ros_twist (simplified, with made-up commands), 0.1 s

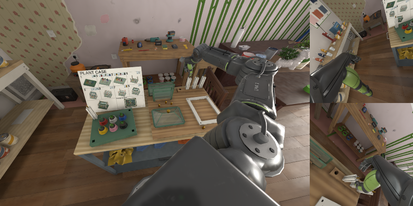R 470 -689 201, -10 -17 -98, 89 -45 -1, 39, tips 15 20 124, 23 74 125, 6 74 125, -10 41 66, -21 39 59. L 278 424 345, 0 0 -100, -100 0 0, 96, tips 15 12 123, 21 -106 124, 4 -106 125, -13 -107 122, -28 -104 102. Base. Head -39 48. Camera 82 -51 626, 53 -42 -74, -63 -78 0

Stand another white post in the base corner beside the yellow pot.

right_twist: {linear: {x: -0.021, y: -0.092, z: -0.037}, angular: {x: -0.04, y: 0.00, z: -0.17}}
right_gripper: {position: 0.039}
right_thumb: {thumb_x: 0.000, thumb_y: 0.000, thumb_z: 0.000}
right_index: {index_x: 0.000, index_y: 0.000, index_z: 0.000}
right_middle: {middle_x: 0.000, middle_y: 0.000, middle_z: 0.000}
right_ring: {ring_x: 0.000, ring_y: 0.000, ring_z: 0.000}
right_little: {little_x: 0.000, little_y: 0.000, little_z: 0.000}
left_twist: {linear: {x: 0.000, y: 0.000, z: 0.000}, angular: {x: 0.00, y: 0.00, z: 0.00}}
left_gripper: {position: 0.096}
left_thumb: {thumb_x: 0.000, thumb_y: 0.000, thumb_z: 0.000}
left_index: {index_x: 0.000, index_y: 0.000, index_z: 0.000}
left_middle: {middle_x: 0.000, middle_y: 0.000, middle_z: 0.000}
left_ring: {ring_x: 0.000, ring_y: 0.000, ring_z: 0.000}
left_little: {little_x: 0.000, little_y: 0.000, little_z: 0.000}
cmd_vel: {linear: {x: 0.000, y: 0.000}, angular: {z: 0.00}}
head: {pan: 0.00, tilt: 0.00}
